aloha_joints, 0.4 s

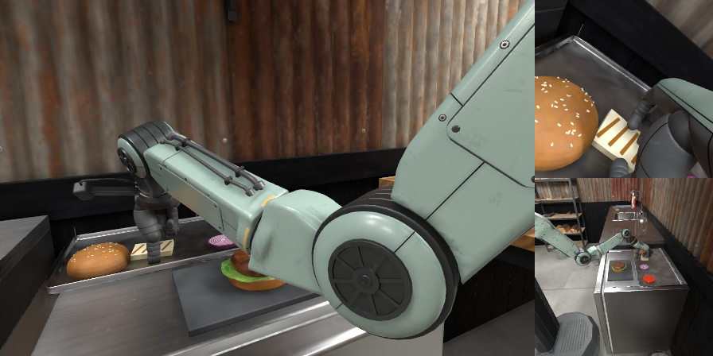R joints -23 29 82 -24 -74 33, 745 205 5, 11 -2 -99, 97 -21 11, 27, tips 22 25 128, 22 90 129, 8 53 89, -13 48 79. Torso joints 607. Camera 139 284 240, 86 -49 -16, -50 -86 -4
[-0.395, 0.499, 1.435, -0.413, -1.297, 0.584, 0.23, 0.022, 0.025, 0.128, 0.022, 0.090, 0.129, 0.008, 0.053, 0.089, -0.013, 0.048, 0.079, 0.607]

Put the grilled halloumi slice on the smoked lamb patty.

[-0.393, 0.510, 1.413, -0.405, -1.312, 0.578, 0.06, 0.023, 0.034, 0.127, 0.023, 0.080, 0.128, 0.008, 0.053, 0.082, -0.013, 0.048, 0.074, 0.607]
